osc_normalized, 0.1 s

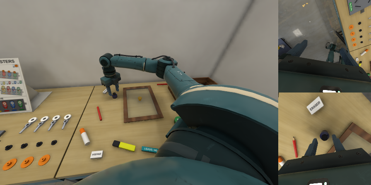R 546 -280 50, 0 1 -100, 11 -99 -1, 49. L 425 445 287, 0 0 -100, 22 -98 0, 110. Base. Head -45 39. Camera 90 -60 436, 55 -55 -64, -71 -71 0

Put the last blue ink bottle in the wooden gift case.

[0.000, 0.001, -0.045, 0.000, 0.000, 0.000, 0.11, 0.000, 0.000, 0.000, 0.000, 0.000, 0.000, -1.00, 0.000, 0.000, 0.000, 0.000, 0.000]
